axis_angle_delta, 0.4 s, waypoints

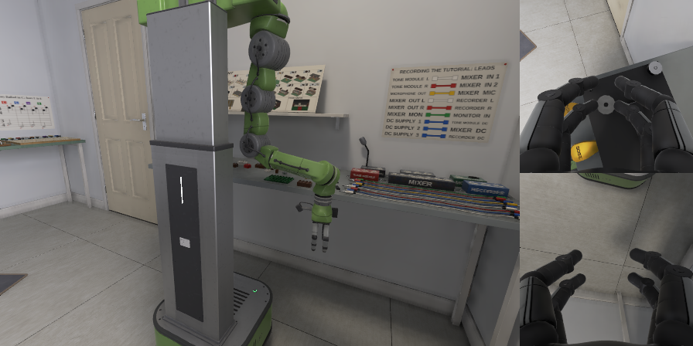R 36 -434 660, 0 0 -100, 98 22 0, 60, tips 18 -38 147, 18 38 147, -18 38 147, -18 -38 147. L 373 626 914, 19 54 -82, 94 -33 0, 19, tips 19 18 147, 18 -18 146, -18 -18 147, -18 18 147. Base. Camera -764 -577 1107, 87 42 -24, 44 -90 2

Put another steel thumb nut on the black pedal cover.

right thumb: 0.0 0.0 0.0; index: 0.0 0.0 0.0; middle: 0.0 0.0 0.0; ring: 0.0 0.0 0.0
left position: -2.1 3.7 -1.5; rotation: -0.05 0.03 1.00 3.9; gripper: 2.0; thumb: 0.0 0.0 0.0; index: 0.0 0.0 0.0; middle: 0.0 1.2 -0.5; ring: 0.0 -1.1 -0.4
base: 0.0 0.0 0.0
